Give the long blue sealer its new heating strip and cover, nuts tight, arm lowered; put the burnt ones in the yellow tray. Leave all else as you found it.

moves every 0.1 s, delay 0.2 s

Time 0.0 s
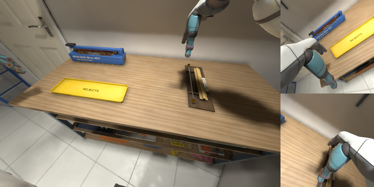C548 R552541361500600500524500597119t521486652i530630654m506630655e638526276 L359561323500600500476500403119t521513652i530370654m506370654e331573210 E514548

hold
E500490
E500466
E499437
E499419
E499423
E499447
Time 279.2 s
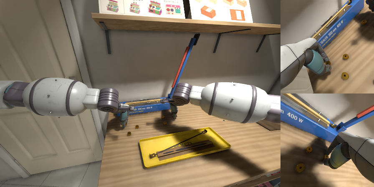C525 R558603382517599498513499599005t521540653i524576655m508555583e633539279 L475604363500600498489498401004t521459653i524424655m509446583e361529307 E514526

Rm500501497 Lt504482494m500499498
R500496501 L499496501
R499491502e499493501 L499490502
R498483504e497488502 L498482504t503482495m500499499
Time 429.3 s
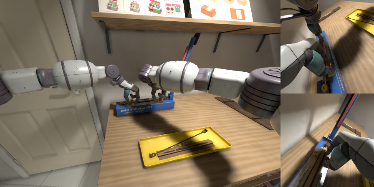C525 R530586405497598517595497530012t523536653i523581655m509555592e587527307 L485587394501600501405502469012t522465653i523420655m509446592e373527316 E514526

R502498486t496499500
R502498484i500492498
R499497484i501490498 L500499499
R500497487i501490498
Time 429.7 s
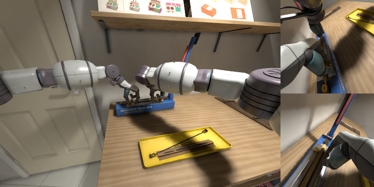C525 R530585401498598518595497530014t522536653i522586656m509555592e590527306 L485587394501600501405502469011t522465653i523420655m509446592e373527316 E514526

R506499499i501492498e506497497
R512501511i501497499e503497498
R509502516i500502501
R501502515i499504501
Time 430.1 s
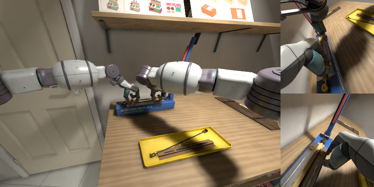C525 R532584400498598518595497530009t522536653i524576654m509555592e593525305 L485586394502600501405502469011t522465653i523420655m509446592e373527316 E514526

R497502509
hold
Ri500501500
hold
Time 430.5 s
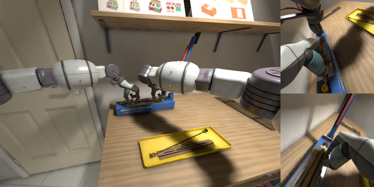C525 R532585404498598517595497530011t522536653i523580655m509555592e590526306 L485586394501600501405502469011t522465653i523420655m509446592e373527316 E514526

hold
hold
hold
L499501500
hold
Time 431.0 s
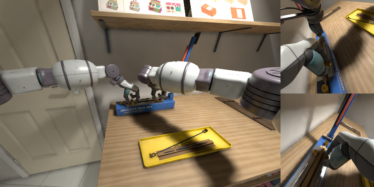C525 R532585404498598518595497530011t522536653i523580655m509555592e590526306 L485586394501600501405502469011t522465653i523420655m509446592e373527316 E514526

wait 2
Rt500504500i500497500 Lt500497500i501503500
Rt500506500i501496500 Lt500495500i501504500
Ri501496500
Rt500500499i501496500 Lt500496500i500499500
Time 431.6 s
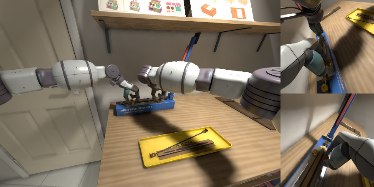C525 R532585404498598518595497530009t522537654i523579655m509555592e590526306 L485586394501600501405502469010t522463653i524421655m509446592e373527316 E514526

Rt500505498i500497499 L500500500t500498499i500503499
Rt501512497i501491497m500499497 Lt500492497i501510497m500500498
Rt502519495i502486495m500499496 Lt501486495i502517495m500501496
Rt502520495i503485495 Lt502484495i503518494
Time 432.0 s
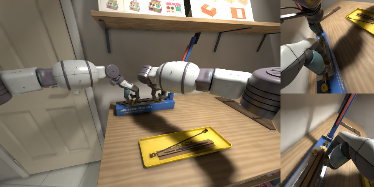C525 R532585404498598518595497530006t521539653i524576654m509555592e590526306 L485586394501600501405502469006t522460653i524422655m509446592e373527316 E514526

R500500500500502500500i502485495m500500496 L500499500500503500500i503517495m500500496
R499500501500506500500t502518494m500500496 L500499500500508500500m500500496
R499500501500511500500m500500496 L500499500500512499500t501485496m500500496
R499501500500515499500m500500496 L500499500500515499500m500500496
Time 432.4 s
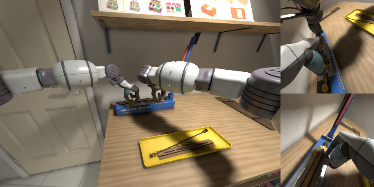C525 R532585404498598518596497526004t521540653i524575654m509554586e589526307 L485586394501600501403502474004t522459652i524423655m509446587e373528317 E514526

R499501500500516499500e478497507 L500499500500516500500
R499500500500517500500m500500496e476489506 L500499500500516500500m500500496
R499500500500516500500 L501499500500516500500
R499500500499515500500e478495505 L501499499500515500500
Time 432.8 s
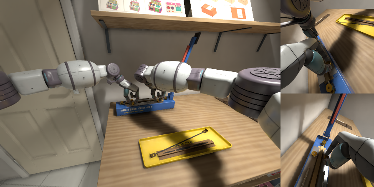C525 R532585404502598518600497504004t518540653i524575654m509554582e580525310 L485586394502600501400502496004t523459653i524423655m509446582e377531319 E514526

R499501500499511500500t507517495m500501498 L501499500500512501500m500499498
R499501499500506500500
R500502499t507514496i502488496m500501499
Rt502508498i501495499m500501501
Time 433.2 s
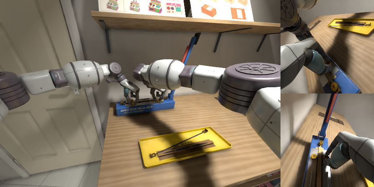C525 R532584404505598517599497488001t520543652i524572653m509555579e574524311 L485586394502600500401502512005t524459653i524423655m509445579e381532322 E514526

Rm500500502 L500500500
R500503500t499500500i500499500m500500502
R500501500t498494502i499504501m500498504 Lt498485495m500499500
R500500501500496500500t498488502i498510501m500497507e505495497
R500500500500489500500t498486503i498511502m499500509e512493496
R500501500500484500500t499485502i499509501m499501507
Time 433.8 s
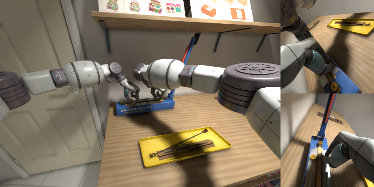C525 R532584404505598517599497488000t523548651i524571653m509554583e575523311 L485586394502600500401502512005t524459653i524423655m509444579e381532322 E514526

R501502500500482500500t500493501i500504501m500502504
R501500500500482500500t500498500i500501500m500500503
R501501500499482500500t500501500e519494493
R501501500500482500500
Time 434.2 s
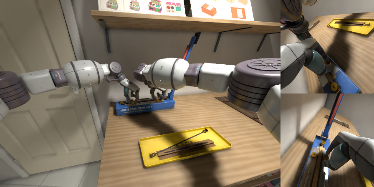C525 R532584404502598518599496511015t521533653i523582655m509555591e583521308 L485586394502600500401502512005t523459653i524423655m509444579e381532322 E514526

R501502500500482501500
R501503500500483501500
R501502500500485501500 Lt497485495i503517494
R501502500500487500500e515497493
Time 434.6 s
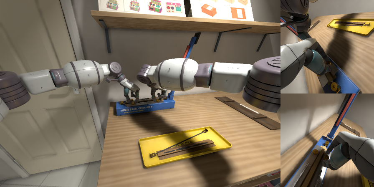C525 R532585404497599517593497536013t521534653i523582655m508554592e591520305 L485586394502600500401502512005t523459653i524423655m509444579e381532322 E514526

R500502500500490500500
R500501500501494500500
R500501500500497501500
hold
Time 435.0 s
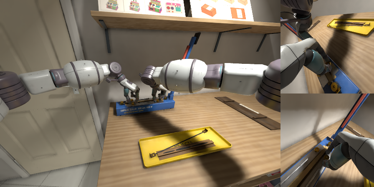C525 R532586404494599516585496552013t522535653i523582655m508554592e596519303 L485586394502600500401502512005t523459653i524424654m509444579e381532322 E514526

R500501501500500500500
hold
hold
hold
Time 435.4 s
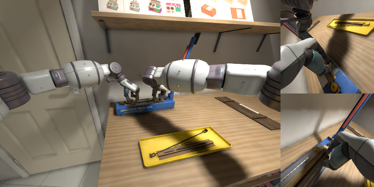C525 R532586404494598516585497553013t521535653i523582655m508554592e596519303 L485586394502600500401502512005t522459653i525425654m509444579e381532322 E514526

hold
hold
hold
R500502501 Li501514496
Lt501492498i500506499
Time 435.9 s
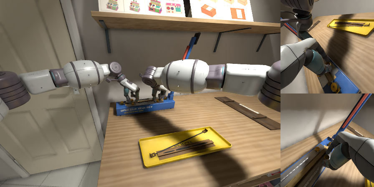C525 R532586404494598516585497553013t521535653i523582655m508554592e596520303 L485585394502600500401502512000t521457652i525429653m509444579e381532322 E514526

Lm500501501
Lt503496499i501505498
Rt500501500i500499500 Lm500500502
Rt500504500i500496500 L499503501t502501500i500500499m500500502
R501502502500501500500 L499500501t501509502i498492501m500501508
R501502502500505500500t500505500i500496500 L499499501t501515503i498487502m500501506
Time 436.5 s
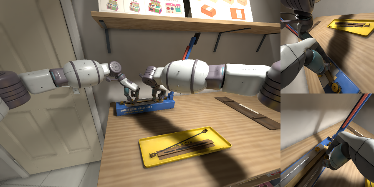C525 R532586404494598516585497553012t521535653i523581655m508554592e596520303 L485585394502600500401502513000t521451650i525431653m509445580e381532323 E514526

R500502501500510500500t500505500i500496500 Lt500516503i498487502m499500509
R499502500500514500500t501500500i500496500 L500497501m499500507
R499502500500516499500t501502500i500499500e481501508 L500495501t500504500m500501504
R500502500500517499500t501508498i501493498m500500499 L500494500t500501500m500500502
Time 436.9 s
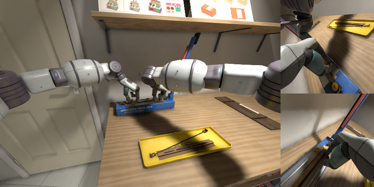C525 R532585404495598517589497545007t520539654i523577655m508554592e593521305 L485584394502600500401502512013t521466653i523418654m508446590e381531322 E514526

R499502500500517499500t502515496i502487496m500500496 L500494500
R499502501500517500500t504519494i503483494 L500493501
R499501501500517499500m500500496e477502508 L501495501
R499501500500515499500i503483494m500500496 L501497500e500502500
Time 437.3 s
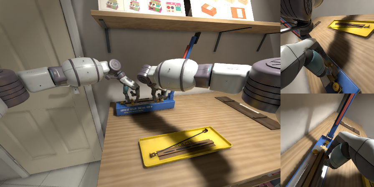C525 R532585404499598517598497522005t519540653i524576655m508554590e585521308 L485581394502600500401502512016t521468653i523416655m508446593e381530322 E514526

R499501500500512499500m500500496 L500498500e500502500
R500501500500507500500t507516496i502485495m500500496
R500501501500503500500t507517495i502483494m500500496
Rm500500496
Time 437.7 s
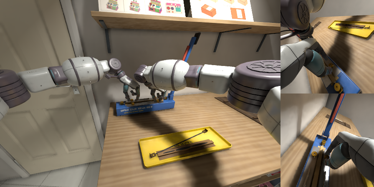C525 R532587404502598517600497503004t517541652i525576655m509554585e579523310 L485581394502600500401502512016t521468653i523416655m508446593e381531322 E514526

R500501500t508517495m500500496
R500501500500501499500m500501497
R500500499500504499500
R500500499500508499500
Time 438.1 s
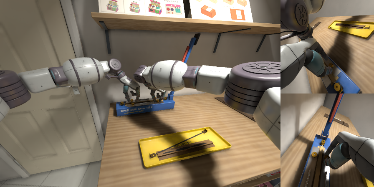C525 R532587405503598517600497502004t517541652i525575655m509554580e578523310 L485581394502600500401502512016t521468653i523416655m508446593e381531322 E514526

R499500499500510499500
R499500499500510500500t509518495i502484495m500501500
R499500499500506500500
hold
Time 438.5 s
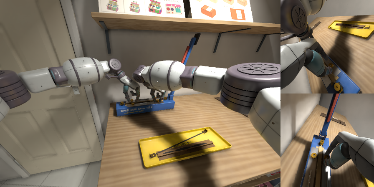C525 R532587404505598517599497489005t517540653i525575655m509555579e574525311 L485581394502600500401502512016t521468653i523416655m508446593e381531322 E514526

hold
Rt505509498i500491497
Rt499500500i500499500
Rt500499500i500501500
hold
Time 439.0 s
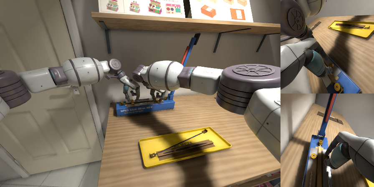C525 R532587404506598517599496488006t518540653i525576655m509556579e573525311 L485581394502600500401502512016t521468653i523416655m508446593e381531322 E514526

Rt501499500i500501500
Rt501499500
Rt501495500i499504500m500500501
Rt503490500i498509499m500499506
Rt504485500i498511499m500500507
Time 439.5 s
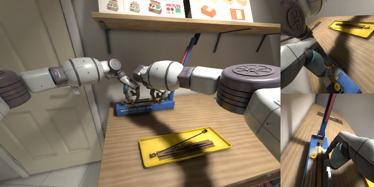C525 R532587404506598517599496487009t517538653i525579655m509556579e573525312 L485581394502600500401502512016t521468653i523416655m508446593e381531322 E514526

Rt504482500i498511500m500500507
Rt503484500i498508500m500500507
Rt503488500i499504500m500499506
Rm500499505
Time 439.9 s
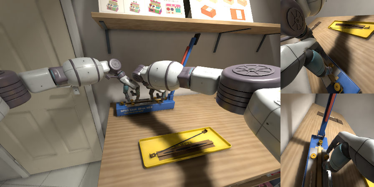C525 R532587404506598517599496487032t522522653i522591655m509556587e573525312 L485581394502600500401502512016t521468653i523416655m508446593e381531322 E514526

Rt503495500m500500502
R500497501t502497501m500500501 L499500499
R500490501501500500500t502498501e499489499 L496499498500499500500
R503482500503499502500t503500501e508478495 L493498496500497500500
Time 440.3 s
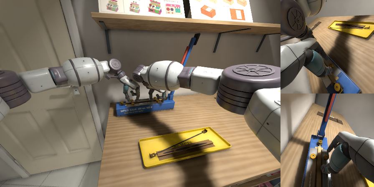C525 R532586404506598516599496487038t521516652i522594655m509555592e573525312 L485581394502600500401502512016t521468653i523416655m508446593e381531322 E514526

R507477498507497504500t503502501e522475489 L490498494499496500500
R513473495510494506500t499506500e537476484 L489495491500495500500
R516473492512492507500 L487498488500494500500
R518471492513491508500t498504500 L485497488500494500500
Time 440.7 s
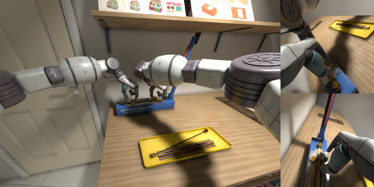C526 R534578403502597523600500491037t524517654i522594655m509555593e582515307 L482579392502600500400502508016t521468653i523416655m508446593e376530319 E514526

R518469493514490509500t499502500 L483495489500494500500
R518471492514490509500 L483496489500493500500
R518470492514490509500 L483496489499493500500
R517470493514490509500 L484496488499493500500
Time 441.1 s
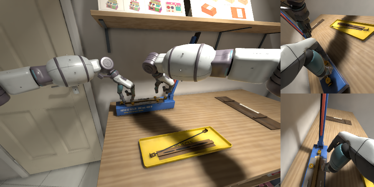C525 R540565401486590541599512506033t521521653i522594655m509555593e604510296 L475577387502600501400502499016t521468653i523416655m508446593e367529312 E514526

R518471494514491509500 L484496489500493500500
R518472494514491509500 L483497489500494500500
R518472494514490509500 L483496488499494500500
R518472494514490509500 L484496488499493500500
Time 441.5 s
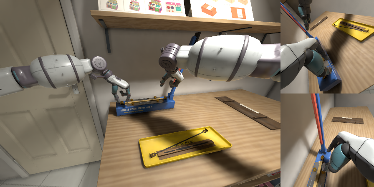C525 R547552399469577556595521523033t521521653i522594655m509555593e623511283 L469576382502600501401502488016t521468653i523416655m508446593e359529305 E514526

R518471494514490509500 L484496488500493500500
R518471494515490509500e534512465 L483496489500493500500
R519472495515491510500e531514466 L483496489500493500500
R520472496515491510500e528515467 L483497488499494500500
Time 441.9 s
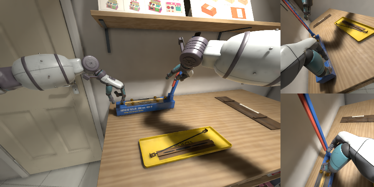C525 R553539396452560564587526541033t521521653i522594655m509555593e638516269 L462574377502600501402502478016t521468653i523416655m508446593e352529297 E514526

R522473498514492510500 L483497488499494500500
R523471500515493511500 L484496489500493500500
R524471501515493512500 L484496489500493500500
R526471502515494512500e516516476 L483496488499493500500
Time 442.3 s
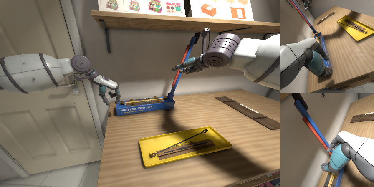C525 R561525395437538568577527557033t521521653i522594655m509555593e648523257 L454572372502600500405502469016t521468653i523416655m508446593e346530289 E514526

R527471504514495512500 L483496489499494500500
R528471505514495513500 L484497488500494500500
R529472506514496514500 L483497489500493501500
R529471507514496514500 L484496489500493501500
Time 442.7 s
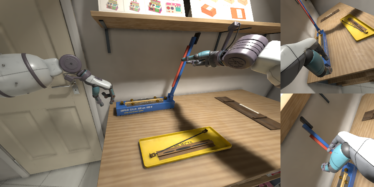C525 R571512396427512567567526569033t521521653i522594655m509555593e654530249 L448571367502600500409502460016t521468653i523416655m508446593e340532281 E514526

R529471507514496514500e504514494 L484496489500493500500
R529471507514496514500 L483497488499493500500
R527471507514497513500e499525505 L483496488499494500500
R526472508514497513500e495534512 L484496489500494500500
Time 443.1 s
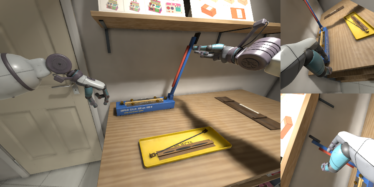C525 R583498398423485562558524578033t521521653i522594655m509555593e656536246 L441570362502600501413502450016t521468653i523416655m508446593e336534272 E514526

R525475509513497513500e492534517 L485497490500494500500
R520479513511497511500e490526519 L488497491500495500500
R511486519507498508500e488515522 L490498493499496500500
R504492521504499505500 L492498495499497500500
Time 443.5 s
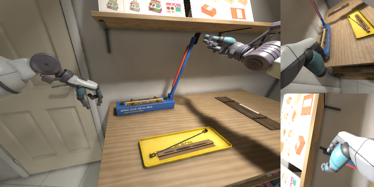C525 R594485400425460553550518585033t521521653i522594655m509555593e654546250 L434568357502600501418502442016t521468653i523416655m508446593e332537265 E514526

R499497518 L494499497500498500500
R499500511 L497499498
R499500504 L499499499
hold
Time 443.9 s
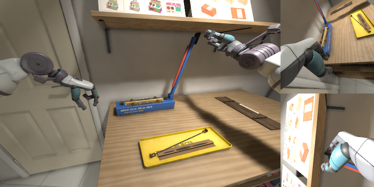C525 R596481408426454549547516587033t521521653i522594655m509555593e650546257 L431568355502600501421502439016t521468653i523416655m508446593e331538262 E514526

hold
hold
R496499504500500499500
R493498508500500498500
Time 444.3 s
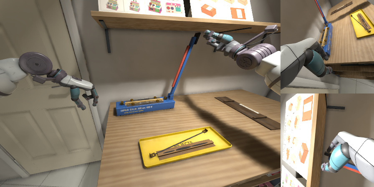C525 R596481408426454549547516587033t521521653i522594655m509555593e650547257 L431567355502600501421502439016t521468653i523416655m508446593e331538262 E514526

R491498514500500498500
R491498519
R492500523
R495500523
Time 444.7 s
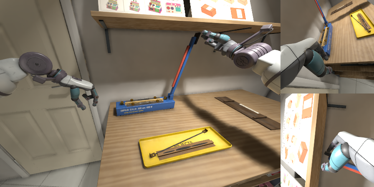C525 R592481412425455549548515587033t521521653i522594655m509555593e647543262 L431567355502600501421502439016t521468653i523416655m508446593e331538262 E514526

R496500519
R497499515
R499500509
R500499505
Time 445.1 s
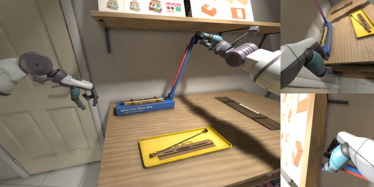C525 R590481421425455549547515587033t521521653i522594655m509555593e643538268 L431567355502600501421502439016t521468653i523416655m508446593e331538262 E514526

R500501502
hold
hold
hold
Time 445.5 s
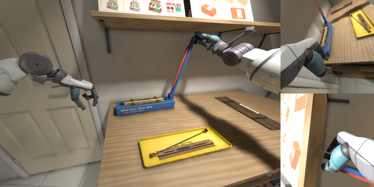C525 R590481423425455549548515587033t521521653i522594655m509555593e642538269 L431567355502600501421502439016t521468653i523416655m508446593e331538262 E514526

hold
hold
R500499500
hold
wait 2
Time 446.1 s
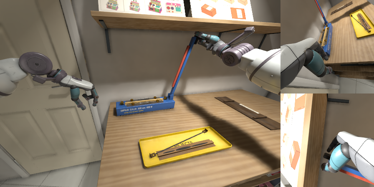C525 R590481423425455549548515587033t521521653i522594655m509555593e642538269 L431567355502600501421502439016t521468653i523416655m508446593e331538262 E514526

Rt500503500i500497500
Rt500505500i500495500
Rt500505500
Rt500504500i501495500
Rt500504500i501495500
Rt500504500i500499500
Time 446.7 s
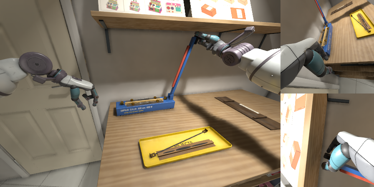C525 R590481423425455549548515587025t522526653i522589655m509555593e642538269 L431567355502600501421502439016t521468653i523416655m508446593e331538262 E514526

Rt500505500i500501500
R499499499t500505500
Rt500505500
Rt500505500
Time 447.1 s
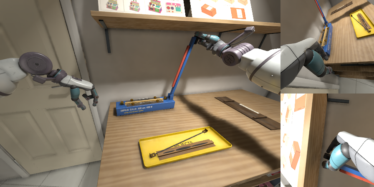C525 R590480423425455549548515587020t522532654i522589655m509555593e642538269 L431567355502600501421502439016t521468653i523416655m508446593e331538262 E514526

Rt500504500
Rt500504500
Rt499504500
Rt499504500
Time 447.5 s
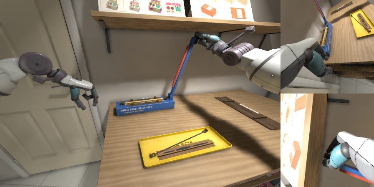C525 R590480423425455549548515587014t522538654i522590655m509555593e642538269 L431567355502600501421502439016t521468653i523416655m508446593e331538262 E514526

Rt501509497i501489498m500500499
Rt502519493i503478495m500499496
Rt503527489i504470491
Ri504472492m500500496
R497500499501500499500t503525491m500500496
R493499499501499498500m500500496
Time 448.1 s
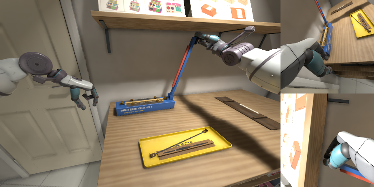C525 R590480423426455550548515586009t521541652i522587654m509554589e642539269 L431567355502600501421502439016t521468653i523416655m508446593e331538262 E514526

R485497498502499496500m500500496
R478495496502499495500
R470493494503499493500m500500496
R464493493503500491500e494504507
